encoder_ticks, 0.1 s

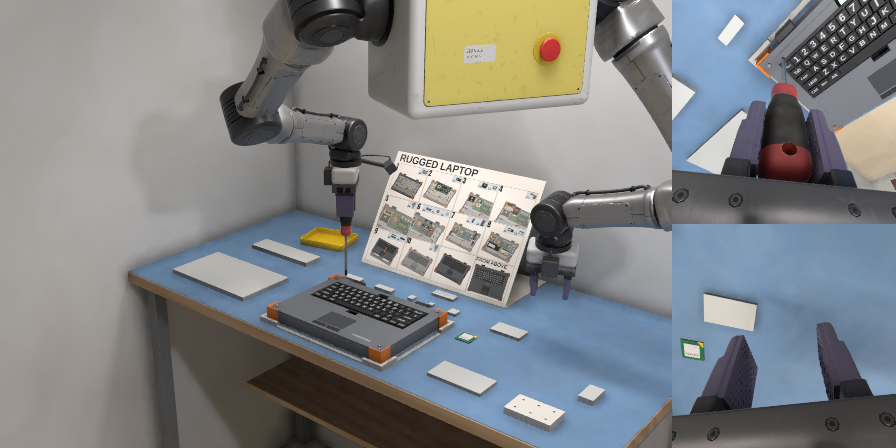R joints -35 25 -16 114 1 -69 66, 171 -281 119, 14 -11 -98, -62 -79 0, 52. L joints 53 12 -85 68 57 -75 -57, 523 33 216, -1 0 -100, -91 42 1, 31. Torso joints 655. Base. Camera -1154 623 829, 89 -30 -34, -32 -95 -1
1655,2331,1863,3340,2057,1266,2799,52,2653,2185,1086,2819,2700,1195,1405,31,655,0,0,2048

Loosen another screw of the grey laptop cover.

1655,2332,1863,3340,2057,1265,2799,52,2682,2178,1051,2762,2744,1233,1053,0,655,0,0,2048
